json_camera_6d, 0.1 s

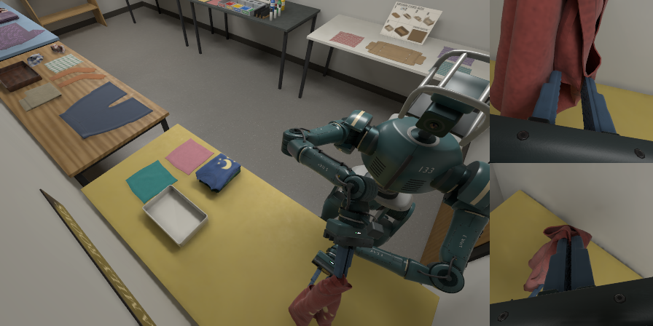R 233 265 566, -22 98 2, -93 -20 -32, 3. L 244 441 813, -65 66 -38, -76 -52 40, 24. Base. Camera 1125, -2 -62 -78
{"right": {"position": [0.233, 0.265, 0.566], "rotation": [0.309, 0.087, -0.947, -0.926, -0.198, -0.321], "gripper": 0.003}, "left": {"position": [0.244, 0.441, 0.813], "rotation": [-0.069, -0.543, -0.837, -0.758, -0.517, 0.398], "gripper": 0.024}, "base": [0.000, 0.000, 0.000]}

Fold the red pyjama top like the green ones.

{"right": {"position": [0.233, 0.264, 0.566], "rotation": [0.309, 0.086, -0.947, -0.926, -0.199, -0.320], "gripper": 0.000}, "left": {"position": [0.244, 0.441, 0.813], "rotation": [-0.069, -0.543, -0.837, -0.758, -0.517, 0.398], "gripper": 0.024}, "base": [0.000, 0.000, 0.000]}
